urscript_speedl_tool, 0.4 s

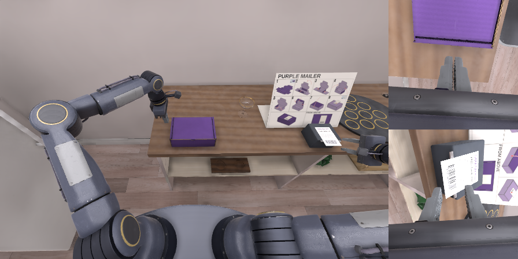R 674 581 366, -1 71 70, -1 -70 71, 34. L -139 574 507, 10 99 0, 1 0 -100, 2. Base. Head 0 52. Camera 1511, 0 79 61, 100 0 0

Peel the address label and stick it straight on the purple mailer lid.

speedl(in_tool([-0.003, -0.037, 0.087, -0.38, -0.02, 0.00]), a=5) # right
rq_move(177) # right
speedl(in_tool([0.002, 0.001, -0.001, 0.00, 0.00, 0.00]), a=5) # left
rq_move(241) # left
set_base([0.000, 0.000, 0.000])
set_head([0.00, 0.00])
